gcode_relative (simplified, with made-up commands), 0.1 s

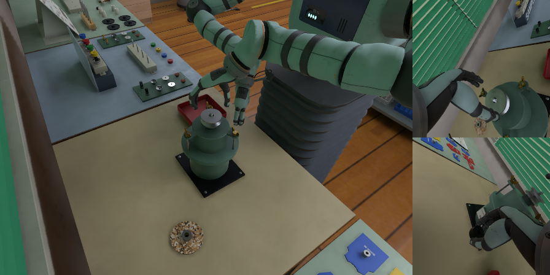R 311 -43 107, 0 0 -100, 79 61 0, 22, tips 12 21 104, 20 56 105, 5 56 105. L 463 -1 269, 0 0 -100, -87 50 0, 69, tips 13 1 105, 20 -80 106, 5 -80 105. Base. Camera 761 421 686, -38 -57 -73, -84 54 2

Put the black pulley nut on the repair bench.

T1 G91 G1 X-2.9 Y-0.7 Z-21.5 A0.0 B0.0 C-0.7 S6.8
T1 M100 (thumb) 0.1 1.5 -0.5
T1 M100 (index) -0.1 -1.3 -0.2
T2 G91 G1 X-0.2 Y0.4 Z0.1 A0.0 B0.0 C0.0 S69.8
